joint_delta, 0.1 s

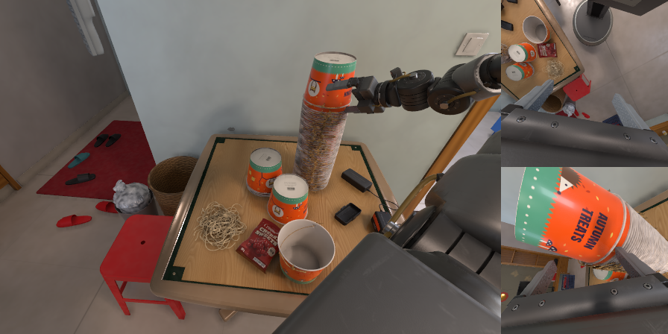R joints 4 123 -59 99 33 7 -16, 468 -704 426, 91 0 -42, -32 -65 -69, 110. L joints 160 -10 -146 67 76 93 -69, 386 -27 693, 0 0 -100, 0 100 0, 110. Torso joints 799. Camera 115 -53 743, 58 -47 -66, -63 -78 0

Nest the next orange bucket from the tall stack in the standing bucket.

R502505501500499503504500 L500500498500502499500500
